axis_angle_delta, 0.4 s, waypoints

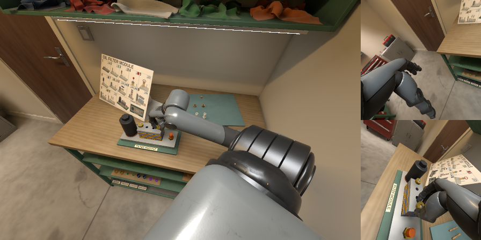R 452 -294 121, 0 0 -100, 99 12 0, 16, tips 17 30 123, 25 62 124, 6 64 124, -14 42 57. L 542 273 254, 0 0 -100, -100 0 0, 96, tips 17 13 122, 29 -106 123, 6 -107 125, -18 -107 121. Base. Head -48 48. Camera 103 -59 624, 45 -50 -74, -74 -67 0

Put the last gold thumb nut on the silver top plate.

right position: 0.0 0.0 -0.1; rotation: 0.90 -0.40 0.17 0.2; gripper: 0.1; thumb: 0.1 1.3 -0.3; index: 0.0 -0.6 -0.2; middle: 0.0 -0.6 -0.2; ring: 0.0 0.0 0.0
left position: 0.0 0.0 0.0
base: 0.0 0.0 0.0
